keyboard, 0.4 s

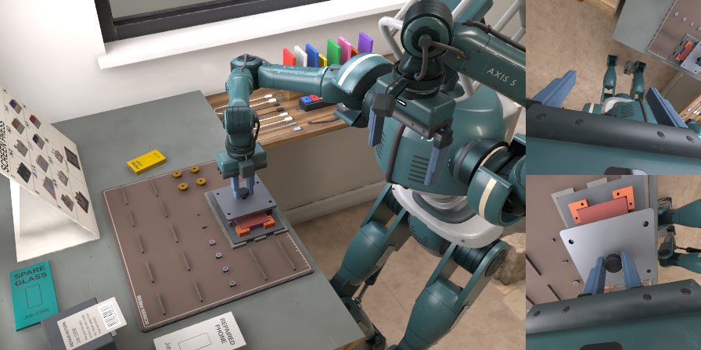R -62 856 976, 1 100 0, 92 0 40, 25. L 207 500 647, 0 100 0, -56 0 83, 110. Base. Camera 936, -1 64 77, 100 2 0

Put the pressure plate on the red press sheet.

R> f9 x25
